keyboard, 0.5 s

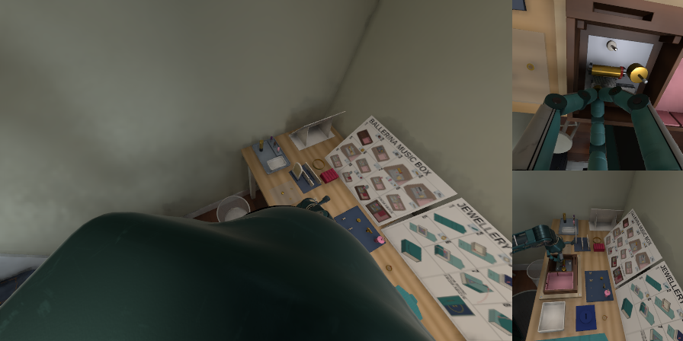R 205 773 179, 0 100 -1, 5 -1 -100, 4, tips 0 -10 152, 9 5 153, -9 5 152. Base. Camera 1607, 0 88 48, 100 0 0

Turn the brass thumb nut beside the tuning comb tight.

> f5 q25
